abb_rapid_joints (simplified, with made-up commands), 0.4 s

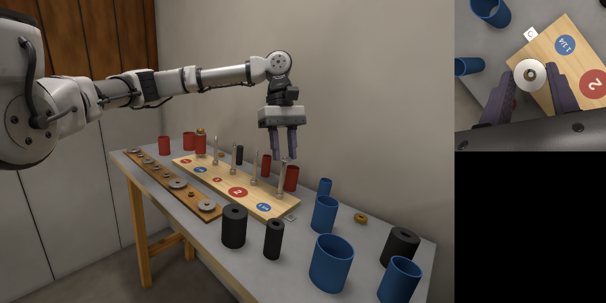R joints -23 91 80 98 67 90 63, 645 -279 140, -30 -25 -92, -64 77 0, 35. Torso joints 587. Base. Camera 137 -335 327, 86 36 -35, 40 -92 4
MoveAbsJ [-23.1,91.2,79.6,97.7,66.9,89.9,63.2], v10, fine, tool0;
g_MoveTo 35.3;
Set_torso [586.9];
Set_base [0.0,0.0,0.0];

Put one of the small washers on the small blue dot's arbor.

MoveAbsJ [-23.3,90.4,80.5,98.0,67.7,89.2,63.5], v30, fine, tool0;
g_MoveTo 28.3;
